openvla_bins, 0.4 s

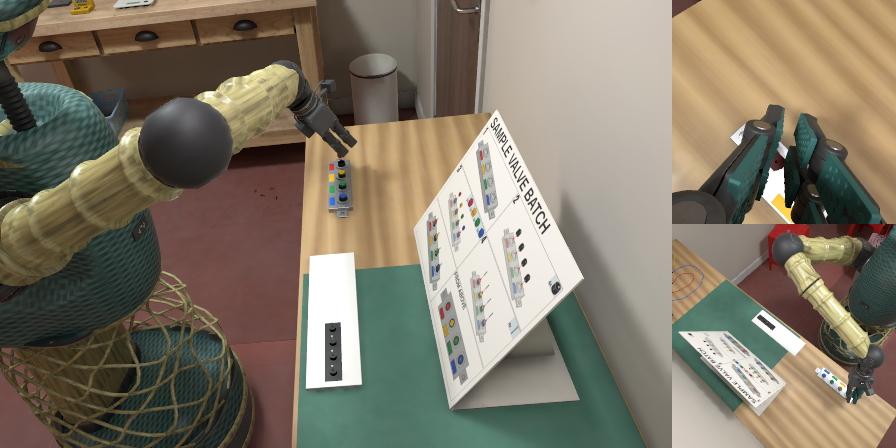R 17 -191 1315, 54 44 72, 51 51 -70, 13. Base. Camera 766, -10 -77 -64

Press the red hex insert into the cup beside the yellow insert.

129 132 136 127 128 128 0 128 128 128
